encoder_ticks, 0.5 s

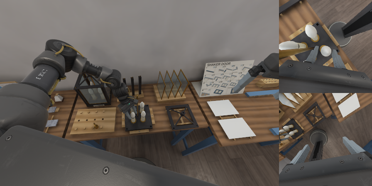R joints -33 140 53 121 -72 37 163, 428 -309 506, 0 0 -100, 0 -100 0, 110. L joints 86 29 -126 104 -37 7 -137, 420 143 129, -21 -37 -91, -88 48 0, 45. Torso joints 935. Base. Head 14 52. Camera 123 18 774, 60 15 -79, 25 -97 0
1672,3640,2646,3425,1229,2467,3899,110,3032,2382,617,3236,1626,2124,484,45,935,0,0,2048,2210,2639

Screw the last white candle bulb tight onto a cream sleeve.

1671,3639,2646,3426,1229,2466,3899,110,2960,2470,680,3374,1670,1825,896,45,935,0,0,2048,2210,2639
